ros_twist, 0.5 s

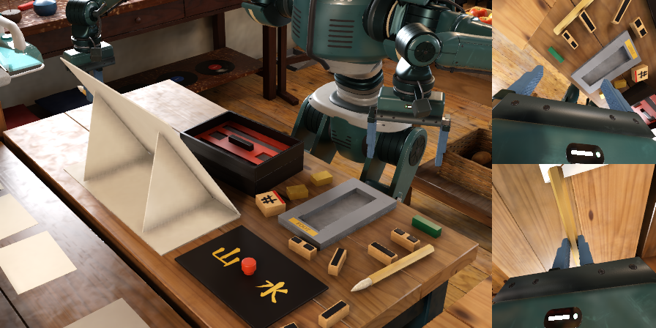R 493 -409 108, 1 0 -100, 99 -11 1, 16. L 333 370 170, 0 0 -100, 47 -88 0, 110. Base. Camera 1236 871 745, -60 -61 -51, -70 71 -2

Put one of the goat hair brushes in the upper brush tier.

right_twist: {linear: {x: -0.103, y: 0.167, z: 0.039}, angular: {x: 0.00, y: 0.00, z: 0.05}}
right_gripper: {position: 0.000}
left_twist: {linear: {x: 0.000, y: 0.000, z: 0.000}, angular: {x: 0.00, y: 0.00, z: 0.00}}
left_gripper: {position: 0.110}
cmd_vel: {linear: {x: 0.000, y: 0.000}, angular: {z: 0.000}}
